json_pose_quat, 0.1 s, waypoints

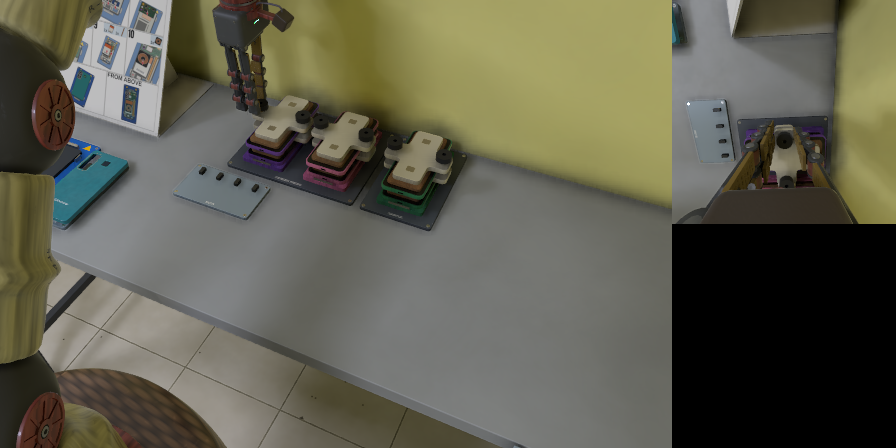R 704 312 88, 0 -1 -100, 99 14 0, 31. Base. Camera 23 -338 744, 56 39 -73, 56 -83 -2
{"arm": {"position": [0.704, 0.312, 0.088], "rotation": [0.001, 0.656, 0.755, -0.003], "gripper": 0.031}, "base": [0.000, 0.000, 0.000]}

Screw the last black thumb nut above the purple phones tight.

{"arm": {"position": [0.707, 0.290, 0.088], "rotation": [-0.002, 0.654, 0.757, -0.002]}, "base": [0.001, 0.000, 0.000]}
